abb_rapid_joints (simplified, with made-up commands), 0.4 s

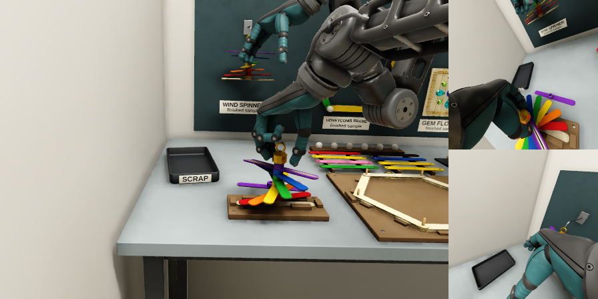R joints 11 -8 -19 136 -31 -110 53, 465 -157 268, 29 26 -92, 67 -74 0, 96, tips 15 -12 123, 21 106 124, 4 106 125, -13 107 122. L joints 72 50 -97 120 46 -48 41, 450 74 111, 0 1 -100, -72 69 1, 35, tips 15 -22 125, 24 -71 125, 6 -72 125, -10 -40 66. Torso joints 390. Camera 570 639 300, -3 -95 -31, -100 2 3
T_ROB_R: MoveAbsJ [11.0,-7.9,-18.9,136.4,-31.2,-110.2,53.0], v10, fine, tool0;
T_ROB_R: g_MoveTo 96.0;
T_ROB_R: Set_thumb [14.9,-12.0,123.1];
T_ROB_R: Set_index [21.1,105.6,124.2];
T_ROB_R: Set_middle [3.9,106.3,125.3];
T_ROB_R: Set_ring [-12.6,106.7,121.6];
T_ROB_L: MoveAbsJ [71.8,49.6,-96.7,120.2,45.7,-48.3,40.6], v10, fine, tool0;
T_ROB_L: g_MoveTo 35.1;
T_ROB_L: Set_thumb [14.9,-21.6,124.7];
T_ROB_L: Set_index [23.7,-71.4,125.2];
T_ROB_L: Set_middle [5.8,-72.0,125.4];
T_ROB_L: Set_ring [-10.2,-40.4,65.8];
Set_torso [390.5];

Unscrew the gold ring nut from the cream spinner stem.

T_ROB_R: MoveAbsJ [11.0,-7.9,-18.9,136.4,-31.2,-110.1,53.0], v10, fine, tool0;
T_ROB_L: MoveAbsJ [79.2,48.2,-102.4,110.3,86.4,-38.0,-16.8], v100, fine, tool0;
T_ROB_L: g_MoveTo 35.4;
T_ROB_L: Set_index [23.8,-72.1,125.2];
T_ROB_L: Set_middle [5.8,-71.9,125.5];
T_ROB_L: Set_ring [-10.2,-40.4,65.9];
